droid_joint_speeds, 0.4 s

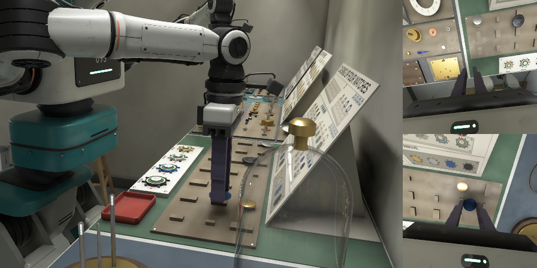R joints 110 36 -107 86 -74 86 -137, 519 -202 45, 1 -1 -100, 8 -100 1, 40. L joints 124 64 -98 115 113 -104 57, 370 292 143, 0 0 -100, 8 -100 0, 19. Torso joints 268. Base. Camera 675 -837 332, -29 92 -27, 95 31 4

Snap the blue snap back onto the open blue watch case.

[0.10, -0.07, 0.05, 0.63, 0.05, -0.10, 0.68, 0.76, 0.00, 0.00, 0.00, 0.00, 0.00, 0.00, 0.00, 0.85, -0.002, 0.000, 0.000, 0.000]
